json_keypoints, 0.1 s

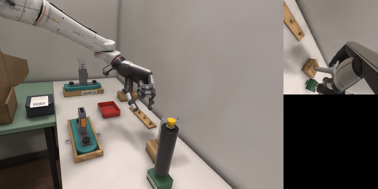R 696 -116 181, -31 -65 -69, 91 -41 -2, 24, tips 21 35 177, 21 98 178, 9 61 105, -14 57 94, -30 56 85. Base. Camera 252 -506 494, 68 62 -40, 70 -71 10
{"arm": {"points": [733.1, -37.8, 264.3, 675.9, -107.0, 181.8, 715.7, -125.1, 181.0], "thumb": [21.2, 34.7, 176.7], "index": [21.5, 98.0, 178.4], "middle": [9.3, 61.3, 104.9], "ring": [-13.8, 57.2, 93.8], "little": [-30.1, 55.6, 84.6]}, "base": [0.0, 0.0, 0.000]}

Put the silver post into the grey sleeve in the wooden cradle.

{"arm": {"points": [746.0, -84.6, 263.2, 692.7, -156.9, 180.7, 733.1, -173.2, 180.4], "thumb": [21.4, 34.8, 176.7], "index": [21.3, 97.4, 178.3], "middle": [9.2, 60.8, 104.4], "ring": [-13.8, 56.6, 93.4], "little": [-29.7, 55.6, 84.7]}, "base": [0.0, -0.1, 0.000]}
